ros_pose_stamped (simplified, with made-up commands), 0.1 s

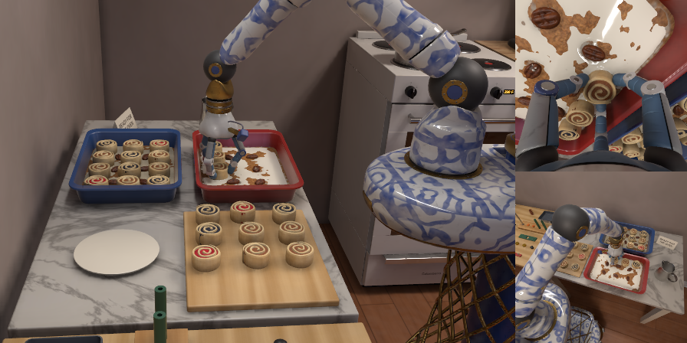R 514 -224 34, 0 0 -100, 100 4 0, 41, tips 0 -29 146, 24 14 146, -25 14 146. Base. Camera 626 1088 631, -14 -90 -41, -99 14 5
pose: {position: {x: 0.5136, y: -0.2241, z: 0.0338}, orientation: {x: -0.691, y: -0.723, z: 0.000, w: 0.003}}
gripper: {position: 0.0406}
thumb: {thumb_x: 0.0000, thumb_y: -0.0286, thumb_z: 0.1462}
index: {index_x: 0.0239, index_y: 0.0136, index_z: 0.1459}
middle: {middle_x: -0.0248, middle_y: 0.0143, middle_z: 0.1462}
base: {forward: 0.0000, left: 0.0000, turn_left: 0.000}

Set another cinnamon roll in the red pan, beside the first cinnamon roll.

pose: {position: {x: 0.5136, y: -0.2241, z: 0.0339}, orientation: {x: -0.691, y: -0.723, z: 0.000, w: 0.003}}
gripper: {position: 0.0461}
thumb: {thumb_x: 0.0000, thumb_y: -0.0326, thumb_z: 0.1462}
index: {index_x: 0.0280, index_y: 0.0156, index_z: 0.1459}
middle: {middle_x: -0.0278, middle_y: 0.0163, middle_z: 0.1462}
base: {forward: 0.0002, left: 0.0000, turn_left: 0.000}
